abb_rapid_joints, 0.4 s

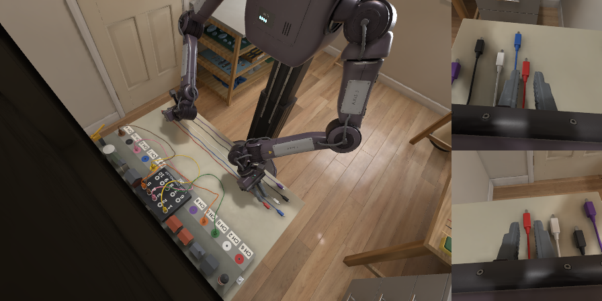R joints 15 35 -65 80 0 -99 -36, 358 -334 845, 1 -79 -62, -100 -1 0, 19. L joints 17 29 -71 77 10 -104 -41, 351 285 844, -1 79 -62, 100 1 0, 19. Torso joints 924. Base. Camera 738 342 1661, -45 -32 -84, -70 71 10
T_ROB_R: MoveAbsJ [14.7,34.8,-64.6,79.6,0.2,-99.2,-36.2], vmax, fine, tool0;
T_ROB_R: g_MoveTo 18.8;
T_ROB_L: MoveAbsJ [17.2,29.2,-70.8,77.4,10.4,-103.8,-41.0], vmax, fine, tool0;
T_ROB_L: g_MoveTo 18.8;
Set_torso [924.3];
Set_base [0.0,0.0,0.0];

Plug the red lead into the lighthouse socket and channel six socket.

T_ROB_R: MoveAbsJ [14.5,35.1,-64.4,75.5,0.0,-94.8,-36.1], vmax, fine, tool0;
T_ROB_L: MoveAbsJ [16.3,29.7,-69.6,74.0,10.1,-99.6,-41.3], vmax, fine, tool0;
Set_base [-0.2,-0.1,0.0];
